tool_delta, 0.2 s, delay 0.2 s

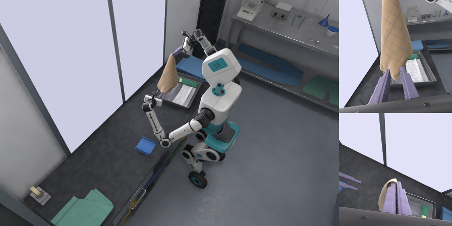R 90 1118 1456, -63 76 12, 20 2 98, 2. L 1 1343 1270, 31 37 87, 94 0 -33, 27. Base. Camera 1639, 4 78 62, 100 -6 0

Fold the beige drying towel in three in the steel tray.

R461516472498478509499 L500500500500500500500
